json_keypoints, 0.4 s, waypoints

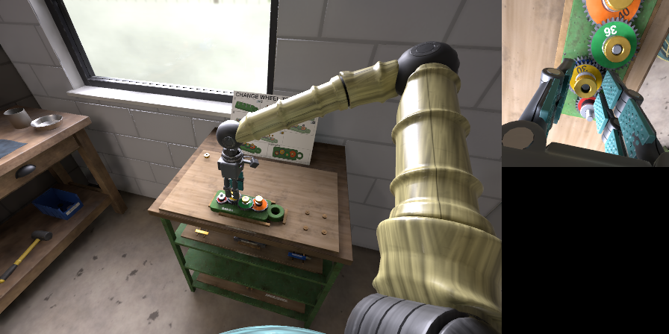R 651 -270 92, 0 0 -100, -68 73 0, 35. Base. Head -29 40. Camera 125 -43 675, 67 -38 -64, -49 -87 0
{"arm": {"points": [651.0, -270.8, 211.9, 669.5, -290.7, 91.8, 631.6, -250.3, 92.0]}, "base": [0.0, 0.0, 0.000], "head": [-0.513, 0.695]}

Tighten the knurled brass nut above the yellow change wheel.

{"arm": {"points": [650.2, -270.9, 209.5, 668.8, -290.8, 89.4, 631.0, -250.3, 89.6]}, "head": [-0.512, 0.694]}
